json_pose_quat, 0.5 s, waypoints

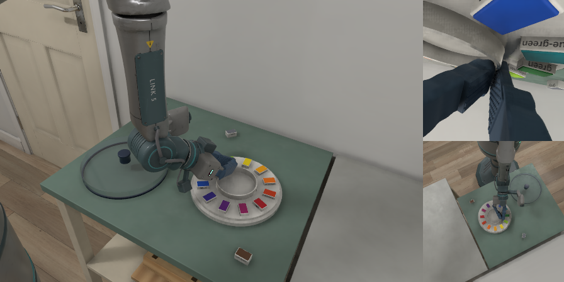R 442 -460 819, 56 -61 -56, 74 67 1, 1. Base. Camera -150 -476 1336, 79 9 -60, 14 -99 4
{"arm": {"position": [0.442, -0.460, 0.819], "rotation": [0.429, 0.360, 0.807, -0.187], "gripper": 0.001}, "base": [0.000, 0.000, 0.000]}

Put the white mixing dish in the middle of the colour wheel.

{"arm": {"position": [0.442, -0.460, 0.820], "rotation": [0.429, 0.360, 0.807, -0.188], "gripper": 0.015}}
